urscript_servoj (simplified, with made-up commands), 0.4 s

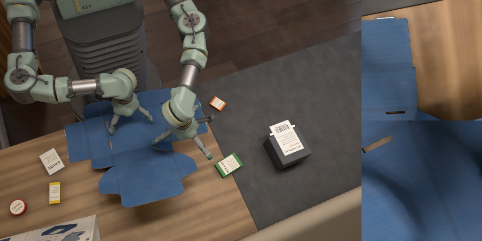R joints 91 17 -93 96 -124 105 106, 491 -30 852, 2 1 -100, -48 88 0, 142, tips 0 -86 145, 69 42 147, -77 39 144. L joints 97 8 -103 46 -124 112 21, 653 137 894, 4 21 -98, 94 33 10, 142, tips 0 109 127, 95 -55 129, -103 -60 120. Torso joints 274. Base. Camera 1010 -113 2024, -34 20 -92, 37 93 6
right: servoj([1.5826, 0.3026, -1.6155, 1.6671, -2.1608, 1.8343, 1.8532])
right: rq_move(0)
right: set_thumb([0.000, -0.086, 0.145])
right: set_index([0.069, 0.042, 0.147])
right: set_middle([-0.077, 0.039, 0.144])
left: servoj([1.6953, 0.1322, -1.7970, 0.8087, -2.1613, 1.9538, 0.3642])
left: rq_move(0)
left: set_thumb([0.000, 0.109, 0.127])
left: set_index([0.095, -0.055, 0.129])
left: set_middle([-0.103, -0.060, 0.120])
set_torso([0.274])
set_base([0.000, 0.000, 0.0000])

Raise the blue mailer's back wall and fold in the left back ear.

right: servoj([1.5537, 0.2969, -1.6337, 1.6497, -2.1583, 1.8173, 1.8226])
right: rq_move(8)
right: set_thumb([0.000, -0.075, 0.149])
right: set_index([0.063, 0.036, 0.150])
right: set_middle([-0.063, 0.037, 0.149])
left: servoj([1.6903, 0.1178, -1.7983, 0.7803, -2.1606, 1.9487, 0.3542])
left: set_index([0.096, -0.055, 0.128])
left: set_middle([-0.105, -0.060, 0.113])
set_base([0.000, 0.000, -0.0002])
